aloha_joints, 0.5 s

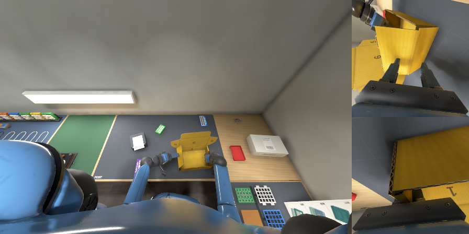R joints -2 -9 89 9 -50 -18, 480 -178 23, 50 14 -85, -26 96 0, 13. L joints 1 -20 97 59 -54 -4, 403 68 88, 49 -68 -54, -14 55 -82, 54. Torso joints 805. Base. Camera 103 12 925, 62 10 -78, 16 -99 0
[0.022, -0.343, 1.689, 1.025, -0.947, -0.072, 0.58, -0.027, -0.151, 1.547, 0.160, -0.868, -0.312, 0.14, 0.805, 0.000, 0.000, 0.000]

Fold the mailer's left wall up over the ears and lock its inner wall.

[-0.296, -0.323, 1.769, 0.498, -0.772, 0.453, 0.57, -0.025, -0.152, 1.531, 0.176, -0.843, -0.320, 0.04, 0.805, 0.000, 0.000, 0.000]
